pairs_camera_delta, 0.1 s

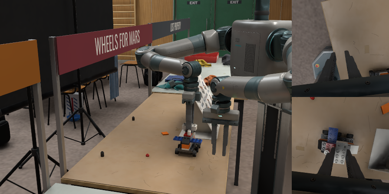R 200 130 1463, 1 97 25, 34 -24 91, 30. L 281 210 1230, 1 97 26, -94 -8 33, 26. Base. Camera 623, -1 -97 -26

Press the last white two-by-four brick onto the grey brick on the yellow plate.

R: position x=+0 y=+8 z=+3 rotation rx=+0.0 ry=+0.0 rz=-0.1 grip=-10 | L: position x=-1 y=+0 z=+0 | base forward=+0 left=+0 turn_left=+0.0
